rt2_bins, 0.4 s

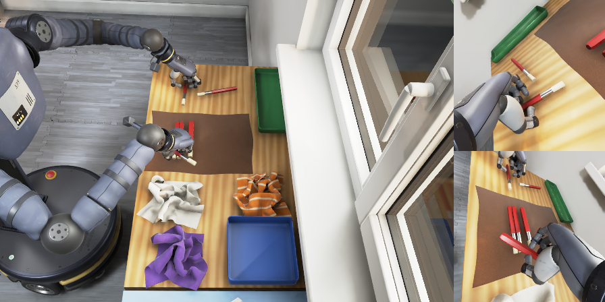R 548 28 809, 0 0 -100, 46 89 0, 4, tips 18 33 106, 18 59 107, 6 45 64, -10 42 58, -21 41 52. L 511 350 768, 0 0 -100, -99 -12 0, 14, tips 17 -26 106, 17 -67 107, 6 -44 74, -10 -40 66, -22 -39 60. Base. Camera 755 -698 1846, -4 59 -80, 99 14 5

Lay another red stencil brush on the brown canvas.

0 129 145 131 128 128 79 254 128 128 128 128 128 128 128 128 128 128 128 128 128 128 128 128 128 122 128 128 128 217 128 128 128 128 128 128 128 128 128 128 128 128 128 128 128 128 128 128
